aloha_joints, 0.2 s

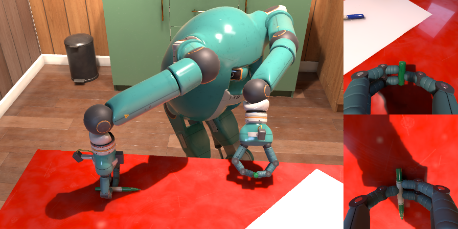R joints 135 57 110 81 64 77 -61, 299 -695 0, 0 0 -100, -75 66 -1, 4, tips 0 -12 128, 12 9 130, -12 9 130. L joints 138 -13 -92 32 -85 51 -52, 529 -379 19, 46 -43 -78, -68 -73 0, 6, tips 0 14 128, 12 -10 130, -12 -10 130. Torso joints 384. Camera 975 -1005 748, -65 50 -57, 63 78 -2
[2.416, -0.228, -1.613, 0.556, -1.481, 0.896, -0.916, 0.05, 0.000, 0.014, 0.128, 0.012, -0.010, 0.130, -0.012, -0.010, 0.130, 2.352, 0.989, 1.926, 1.405, 1.113, 1.336, -1.064, 0.03, 0.000, -0.012, 0.128, 0.012, 0.009, 0.130, -0.012, 0.009, 0.130, 0.384]

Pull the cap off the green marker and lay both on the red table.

[2.415, -0.228, -1.614, 0.558, -1.483, 0.895, -0.914, 0.00, 0.000, 0.003, 0.122, 0.012, 0.001, 0.124, -0.012, 0.001, 0.124, 2.349, 0.990, 1.931, 1.404, 1.113, 1.334, -1.063, 0.00, 0.000, -0.001, 0.122, 0.012, -0.002, 0.123, -0.012, -0.002, 0.123, 0.384]
